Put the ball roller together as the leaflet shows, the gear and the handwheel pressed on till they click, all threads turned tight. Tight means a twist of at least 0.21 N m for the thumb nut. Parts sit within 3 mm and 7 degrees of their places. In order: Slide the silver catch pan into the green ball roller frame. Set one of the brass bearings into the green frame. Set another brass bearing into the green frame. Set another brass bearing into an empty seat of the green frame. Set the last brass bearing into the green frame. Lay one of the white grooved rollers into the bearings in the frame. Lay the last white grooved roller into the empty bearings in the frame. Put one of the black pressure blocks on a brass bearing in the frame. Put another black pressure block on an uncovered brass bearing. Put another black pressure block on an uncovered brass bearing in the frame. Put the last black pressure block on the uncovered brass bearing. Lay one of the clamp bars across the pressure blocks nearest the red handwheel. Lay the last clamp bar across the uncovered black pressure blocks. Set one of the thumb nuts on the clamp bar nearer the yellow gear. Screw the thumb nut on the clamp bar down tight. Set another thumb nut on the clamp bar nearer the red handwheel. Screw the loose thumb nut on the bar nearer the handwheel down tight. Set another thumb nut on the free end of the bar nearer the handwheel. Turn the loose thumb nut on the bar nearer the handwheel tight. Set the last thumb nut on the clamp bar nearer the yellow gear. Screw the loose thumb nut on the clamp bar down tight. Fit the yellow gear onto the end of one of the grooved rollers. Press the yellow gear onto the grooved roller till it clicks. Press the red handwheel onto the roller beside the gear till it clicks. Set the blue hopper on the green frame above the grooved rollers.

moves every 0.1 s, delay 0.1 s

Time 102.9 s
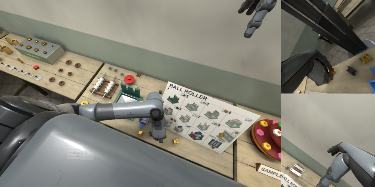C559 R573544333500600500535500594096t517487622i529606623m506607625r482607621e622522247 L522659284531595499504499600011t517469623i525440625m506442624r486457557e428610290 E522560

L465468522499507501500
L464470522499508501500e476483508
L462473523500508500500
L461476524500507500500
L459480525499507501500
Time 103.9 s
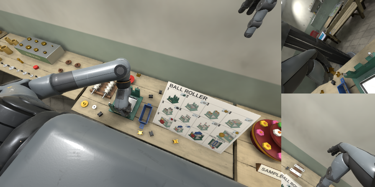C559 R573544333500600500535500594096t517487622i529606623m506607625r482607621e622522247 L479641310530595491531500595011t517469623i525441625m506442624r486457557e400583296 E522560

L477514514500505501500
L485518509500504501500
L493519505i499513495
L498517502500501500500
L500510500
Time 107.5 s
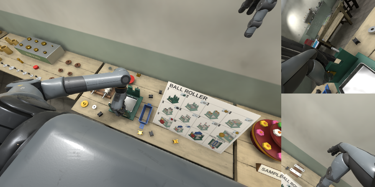C559 R573544333500600500535500594096t517487622i529606623m506607625r482607621e622522247 L474663313527595485545501589011t517469623i525441625m506442624r486457557e405588299 E522560

hold
L500501500t502484495i499512496m500505498
Lt501493498i500505498m500502499
L500501500t500501500i500499500m500499500
Li500499500m500499500
Lt500502500i500498500m500498500
Lt501502500i500498500m500498500
Lt501504500i500495500m500495500
Lt500506500i501493500m500492500r500501504
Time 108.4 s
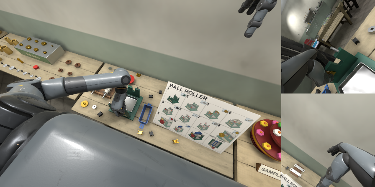C559 R573544333500600500535500594096t517487622i529606623m506607625r482607621e622522247 L474664313527595485545501589019t517473623i525437625m506438625r486457557e405588299 E522560

L500495500t500504500r500503506
L500484500t500501500i500497500r500502507
L502473498500498500500t500499500i500499500m500498500r500501505
L506465495500495500500r500500504
L512464493500494500500i500499500m500499500
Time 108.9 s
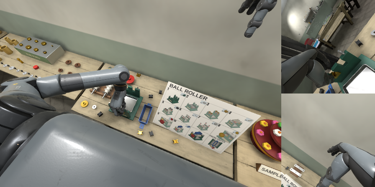C559 R573544333500600500535500594096t517487622i529606623m506607625r482607621e622522247 L476651312528595487540501592028t517476623i525431625m506431625r487460565e403584299 E522560

L520469489500494500500
L528475485500493500500t500501500i500499500m500499500r500500501
L536482481500492500500
L542490478500492499500t500502500i500499500m500499500
L545497476500492499500t500501500
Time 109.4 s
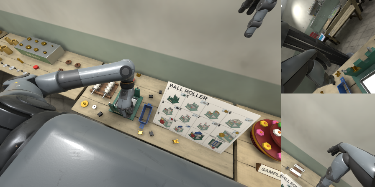C559 R573544333501600500535500594096t517487622i529606623m506607625r482607621e622522247 L495641303529595491527501596031t517477623i526430625m506430625r487460567e407587302 E522560

L546502476500492499500t500501500i500499500m500499500
L545506475500492499500
L544511476500492499500t500501500i500499500m500499500
L543515477500491499500m500499500
L543518477500491499500t500502500i500499500m500499500
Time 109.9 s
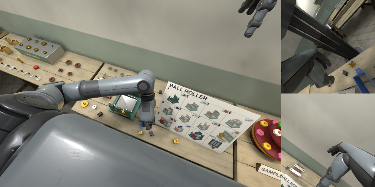C559 R573544333501600500535500594096t517487622i529606623m506607625r482607621e622522247 L517645291530595495513501599032t517477623i526429625m506429625r487460567e424600303 E522560

L542522478501492500500m500499500
L540525479501492500500i500499500m500499500
L539528479500491499500i500499500m500499500
L538529479500491499500t500501500i500499500m500499500
L537529480501492499500i500499500m500499500e528516482
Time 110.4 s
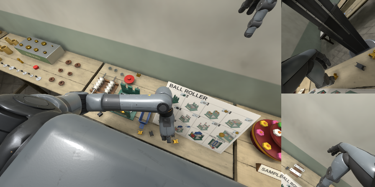C559 R573544333501600500535500594096t517487622i529606623m506607625r482607621e622522247 L540659280530595500497501600035t517479623i526427625m506427625r487460567e441609299 E522560

L533526482501493499500i500499500m500499500
L526523486501494499500
L518520491501496499500
L508518495500497499500
L502513499
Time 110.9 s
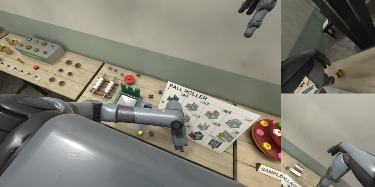C559 R573544333500600500535500594096t517487622i529606623m506607625r482607621e622522247 L553671273530595504487500599037t517479623i526427625m506426625r487460567e451614292 E522560

L499507500
hold
L500500500
hold
hold
hold
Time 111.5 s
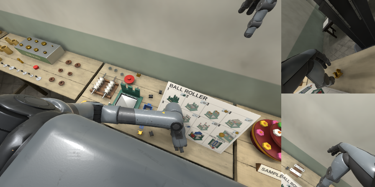C559 R573544333500600500535500594096t517487622i529606623m506607625r482607621e622522247 L553672273531595504487500599037t517479623i526427625m506426625r487460567e451614292 E522560

L499506501500501500500
L499513501500502500500i500501500m500501500
L499517501t500499501
L500518500t500498501i500503500m500503500
L500514500t500497500
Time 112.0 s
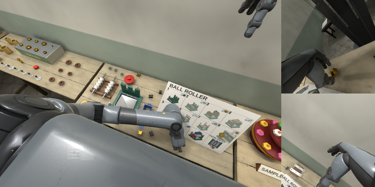C559 R573544333500600500535500594096t517487622i529606623m506607625r482607621e622522247 L553680273531595503489500599034t517478624i526428625m506428625r487460567e453615291 E522560

L500509500t501490498i499506499m500506499r500500498
L499505500t500499500i500501500m500501500r500501500
Lt500501500r500500501
Lr500500501
Lt500496500i499505500m500505500
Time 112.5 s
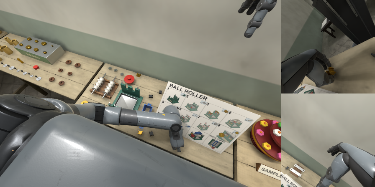C559 R573544333500600500535500594096t517487622i529606623m506607625r482607621e622522247 L553682274531595503489500599030t517476624i526430625m506430625r487460567e453615291 E522560

Lm500505500
Li499506500m500505500
Lt500496500i499506500m500505500
Lt500496500i499506500m500505500
Lm500505500
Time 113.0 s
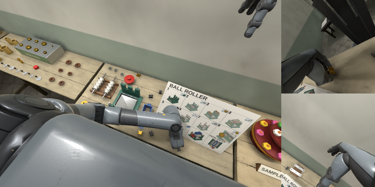C559 R573544333500600500535500594096t517487622i529606623m506607625r482607621e622522247 L553682274531595503489500599017t517471624i525438625m506438625r487460567e453615291 E522560

Lt500501500i500501499
Lt501492498i500505498m500503498r500500499
Lt502483495i499509497m500505497r500500497
Lt502477492i499511496m500508495
Lt502480493i499512496m500508496r500500497
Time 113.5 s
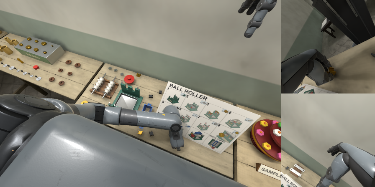C559 R573544333500600500535500594096t517487622i529606623m506607625r482607621e622522247 L553682274531595503489500599012t517468623i525439625m506441624r487460564e453615291 E522560

Lr500500497
Li499512496m500508497r500500497
Lr500500497
Lr500500497
L500495500
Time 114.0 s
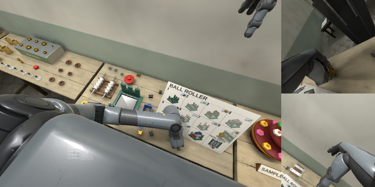C559 R573544333500600500535500594096t517487622i529606623m506607625r482607621e622522247 L553682274531595503489500599011t516468623i525440625m506441624r487460560e453615291 E522560

L499487501r500499497
L495481506500501500500
L488478514500503500500
L482475523500505500500r500499499
L477473529500506501500
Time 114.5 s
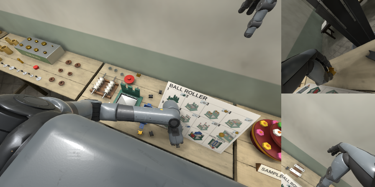C559 R573544333500600500535500594096t517487622i529606623m506607625r482607621e622522247 L546670281531595502494500600011t516468623i525440625m506441624r487458557e448612296 E522560

L474472532500506501500
L474471533500506500500e481487515
L474471533500506500500
L473472533499506501500
L473474534499506501500
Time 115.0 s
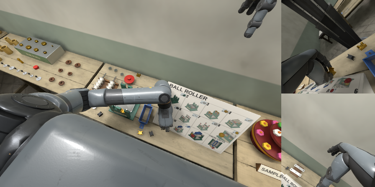C559 R573544333500600500535500594096t517487622i529606623m506607625r482607621e622522247 L533656297531595499504500600011t516468623i525440625m506441624r487458557e437604305 E522560

L473476536500507500500
L472478537500507500500
L471480537500506501500
L470483537500506501500
L470485537499506501500
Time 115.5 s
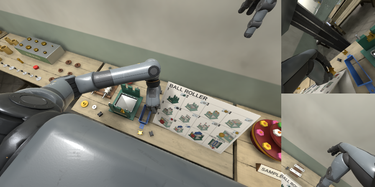C559 R573544333500600500535500594096t517487622i529606623m506607625r482607621e622522247 L515644319531595495518500598011t516468623i525440625m506441624r487458557e428594311 E522560

L469488538500506501500
L469492539500506500500e490480511
L469495539500506500500t504481494r500499500e491474514
L469497540500506501500e493470516
L470501537500506501500e498478512
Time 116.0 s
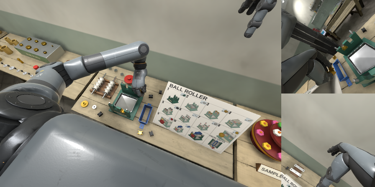C559 R573544333501600500535500594096t517487622i529606623m506607625r482607621e622522247 L498641340530595491529500596011t517468623i525440625m506441624r486457557e423582318 E522560

L474506533500506500500e501487508
L480512525500505500500e504489508
L485516518500503501500e505493506
L491517511501502501500e506500503
L497518504501502500500
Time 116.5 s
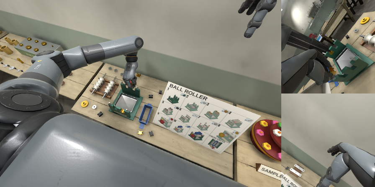C559 R573544333501600500535500594096t517487622i529606623m506607625r482607621e622522247 L489648351529595489536500593011t517468623i525440625m506441624r486457557e425577321 E522560

L500513501
L500506499
hold
hold
L500500500
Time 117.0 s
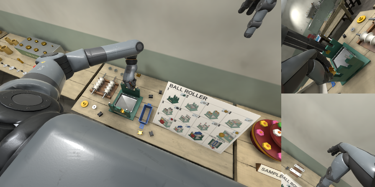C559 R573544333500600500535500594096t517487622i529606623m506607625r482607621e622522247 L489651351529595489536500593011t517468623i525440625m506441624r486457557e426579321 E522560

hold
Lt502481493m500506497
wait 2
L500500500499503500500
L501501501498509500500
L502502502498510500500
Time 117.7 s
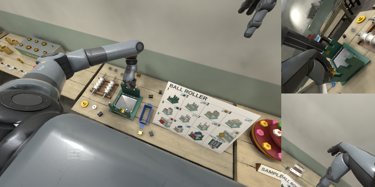C559 R573544333501600500535500594096t517487622i529606623m506607625r482607621e622522247 L489651351529595487540501592011t517468623i525440625m506441624r486457557e428579322 E522560

L502503501
L500503500
L500504500
L500505499
L500505499
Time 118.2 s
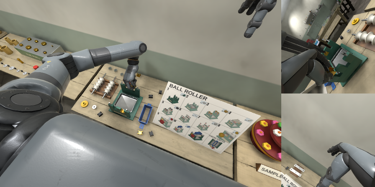C559 R573544333500600500535500594096t517487622i529606623m506607625r482607621e622522247 L489653351527595484546502589011t517468623i525440625m506441624r486457557e431580322 E522560

L500505500
L500506500
L500507500
L500506500
L500505500
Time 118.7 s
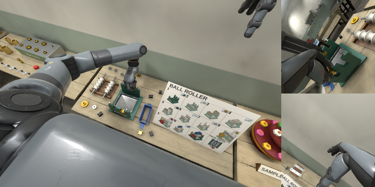C559 R573544333500600500535500594096t517487622i529606623m506607625r482607621e622522247 L489657351527595484546502589011t517467623i525439625m506441624r486457557e431581322 E522560

L500505500i499514495
L500506500
L500506500
L500505500
L500505500
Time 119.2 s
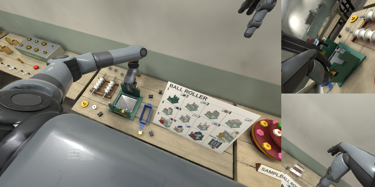C559 R573544333500600500535500594096t517487622i529606623m506607625r482607621e622522247 L489660351527595484546502589011t517467623i525439625m506441624r486457557e433583322 E522560

L500505500
L500505500
L500506500
L501505500
L501504500
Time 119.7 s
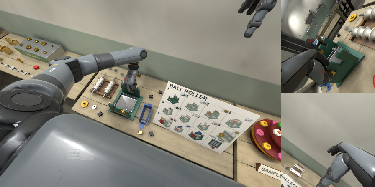C559 R573544333500600500535500594096t517487622i529606623m506607625r482607621e622522247 L489663351527595484546502589011t517467623i525440625m506441624r486457557e434584321 E522560

hold
hold
L500500501t503483495i499512496m500506498
L500501501t501492498i500506498m500503499
Lt500501500i500499500m500500499
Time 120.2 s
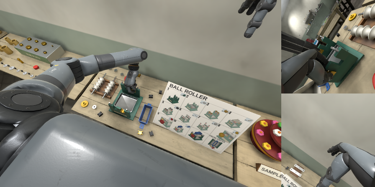C559 R573544333500600500535500594096t517487622i529606623m506607625r482607621e622522247 L489664351527595484546502589012t517468623i525439625m506440624r486457557e434584322 E522560

Lm500499500
Lt500502500i500499500m500498500
L500500500t500502500i500499500m500498500
Lt500504500i500497500m500497500
Lt500506500i501493499m500494500r500502504
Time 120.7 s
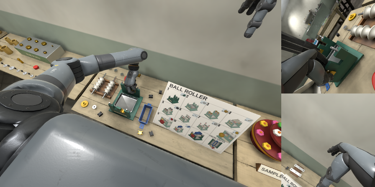C559 R573544333500600500535500594096t517487622i529606623m506607625r482607621e622522247 L489664351528595484546502589018t517471623i525436625m506437624r486457557e434584321 E522560

Lt500504500i501494499r500501505
Li500497499r500501505
Lr500501506
Li500501500
L500499500r500501504
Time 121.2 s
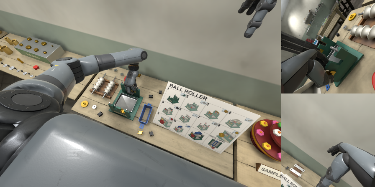C559 R573544333500600500535500594096t517487622i529606623m506607625r482607621e622522247 L489664351527595484546502589027t517475623i526431624m506432624r487459565e434584321 E522560

hold
L500498500
L500493499500499500500
L499485497501498501500
L498479493501494502500
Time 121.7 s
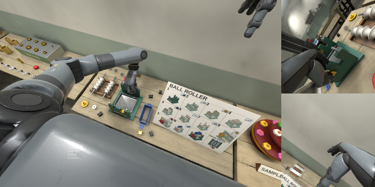C559 R573544333500600500535500594096t517487622i529606623m506607625r482607621e622522247 L489662351527595484545502589027t517475623i525432624m506432624r487460567e432583321 E522560

L496477487502488504500
L495477483503485506500e473488495
L495477481502484506500
L495477481501484506500
L495477481501484506500
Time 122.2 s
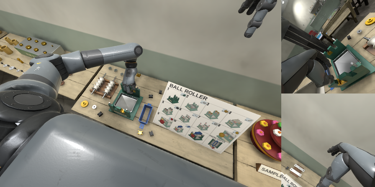C559 R573544333500600500535500594096t517487622i529606623m506607625r482607621e622522247 L487647342520598495519501598027t517475623i525432624m506432624r487460567e418577318 E522560

L495477481501484506500
L495478481501484507500
L495478482500483507500
L495477482499483506500
L495477482499484506500
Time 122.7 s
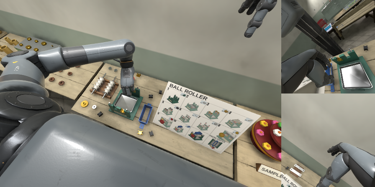C559 R573544333500600500535500594096t517487622i529606623m506607625r482607621e622522247 L484636333509600501490500600027t517475623i525432624m506432624r487460567e407569313 E522560

L495478482499485506500
L495481485499488505500
L496485488499493503500
L498491493
hold
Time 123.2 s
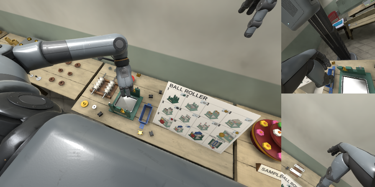C559 R573544333500600500535500594096t517487622i529606623m506607625r482607621e622522247 L481625325500600500470500595027t517475623i525432624m506432624r487460567e401562310 E522560

hold
hold
hold
B500500498
B500500486
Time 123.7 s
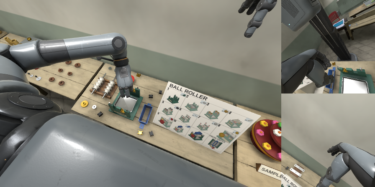C559 R573544333501600500535500594096t517487622i529606623m506607625r482607621e622522247 L481626325500600500470500595027t517475623i525432624m506432624r487460567e401562309 E522560

B500500468
R502500499 B500500450
L503499499 B500500441
R504500498 B500500440
R502500498 B500500448
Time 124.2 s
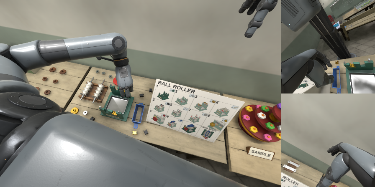C559 R573544333500600500535500593096t517487622i529606623m506607625r482607621e621522249 L481625325500600500470500595027t517475623i525432624m506432624r487460567e399562307 E522560

B500500463
R496499500 B500500482
R495499502
L497501501
hold
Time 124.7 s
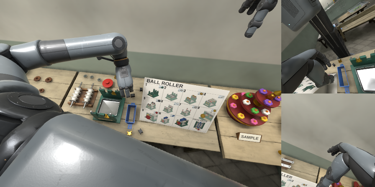C559 R573543333501600500535500594096t517487622i529606623m506607625r482607621e623522247 L481626325500600500470500595027t517475623i525432624m506432624r487460567e402562309 E522560

hold
hold
hold
hold
hold
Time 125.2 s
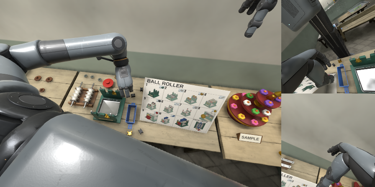C559 R573543333500600500535500594096t517487622i529606623m506607625r482607621e622522247 L481626325500600500470500595027t517475623i525432624m506432624r487460567e401562310 E522560

Li500499501
Lt500506501i501492502m500505497
Lt500518502i502480502m500517484
Lt500530501i503470500m500524466
Lt501531498i503472498m500518457
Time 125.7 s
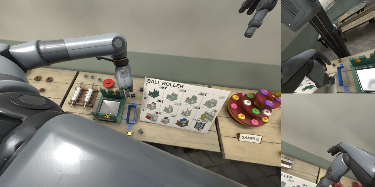C559 R573544333500600500535500594096t517487622i529606623m506607625r482607621e622522247 L481626325500600500470500595044t516491625i527412627m506449608r487460567e401562309 E522560

Lt501522497m500506471
Li501493498m500501487
Lt500504499m500500495
hold
Lm500500497
